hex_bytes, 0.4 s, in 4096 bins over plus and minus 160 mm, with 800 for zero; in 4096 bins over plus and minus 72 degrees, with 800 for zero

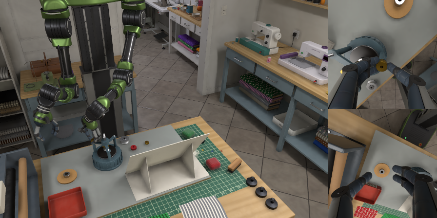R -596 886 1096, 0 100 1, 60 -1 80, 45, tips 0 -32 145, 12 30 146, -12 30 146. L -394 967 1164, 0 100 0, -85 0 52, 16, tips 0 18 145, 12 -15 147, -12 -16 146. Base. Camera 1971, 0 55 83, 100 0 0

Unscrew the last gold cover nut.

8038037FE800800800A4480080080080080080080080080080A7ED7FD8047FB2B2FED8008027F88007FC7F78008007F6800800800
